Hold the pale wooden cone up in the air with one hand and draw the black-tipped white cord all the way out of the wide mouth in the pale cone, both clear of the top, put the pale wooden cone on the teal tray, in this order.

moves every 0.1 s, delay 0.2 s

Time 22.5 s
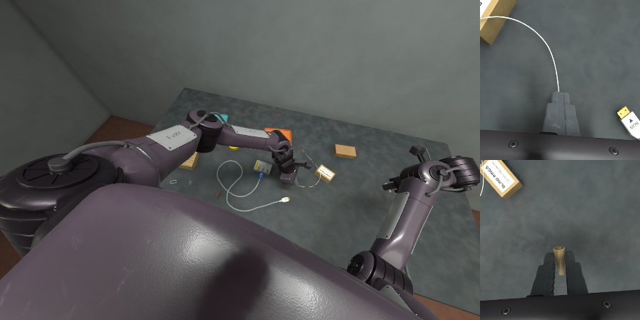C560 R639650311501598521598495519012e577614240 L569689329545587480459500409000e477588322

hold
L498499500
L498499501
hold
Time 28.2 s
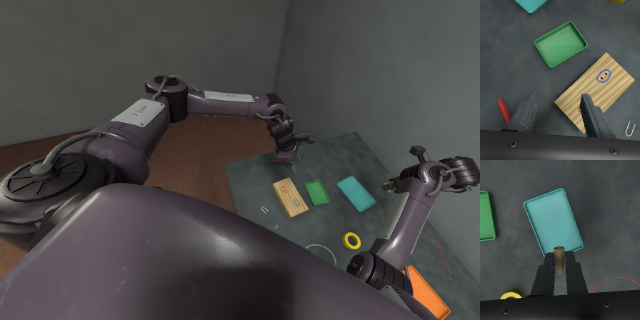C560 R639650310501598521598495519012e577614238 L560654333545587479459500409050e459571332

hold
hold
hold
hold
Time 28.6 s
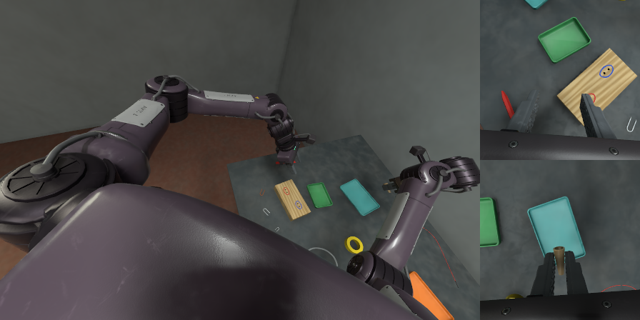C560 R639650310500598521598495519012e577614240 L560654333545587480459500409050e458571333

R497508504499502501500
R497519506498505501500
R497531507498506501500
R497539508498505501500
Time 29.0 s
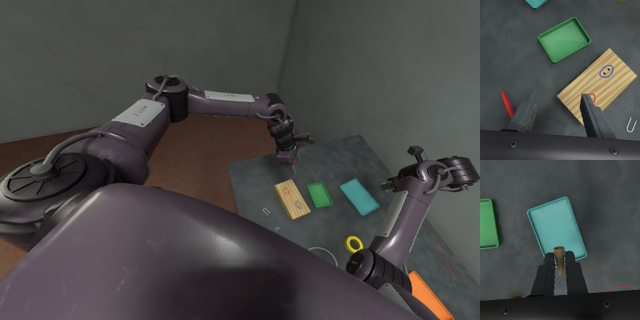C560 R639653312500598520598497517012e577613241 L560654333545587480459500409050e458571332

R497543507498504501500
R498543504499503501500
R498540502500502500500
R498535501500502500500
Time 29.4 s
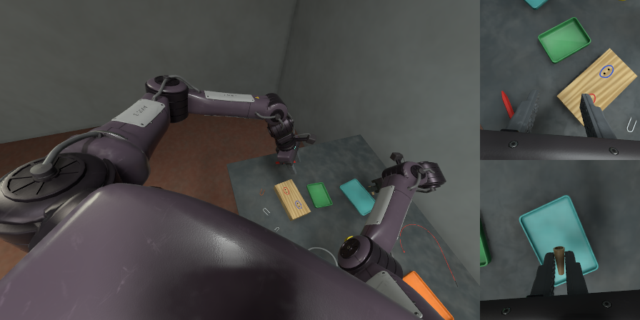C560 R638668315499599517599499511012e573611248 L560654333545587480459500409050e458571332

R499528499
R499521499
R499514499
R499508499
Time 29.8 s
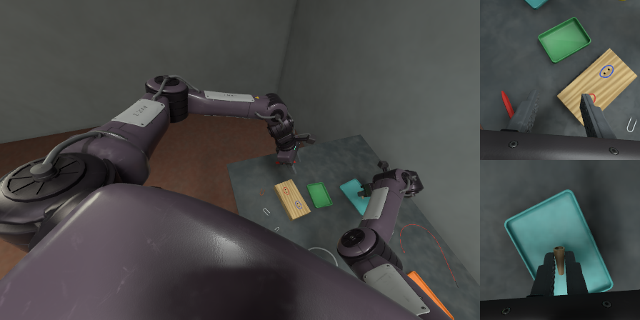C560 R638686316498599516600500508012e573608252 L560654333545587480459500409050e458571332

hold
hold
hold
hold
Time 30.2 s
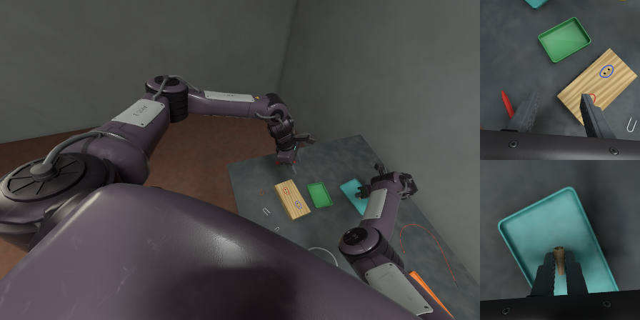C560 R638689316499599517600500508012e573607253 L560654333545587480459500409050e458571332

hold
hold
R500499498
hold
hold
hold
R499498499500500500528
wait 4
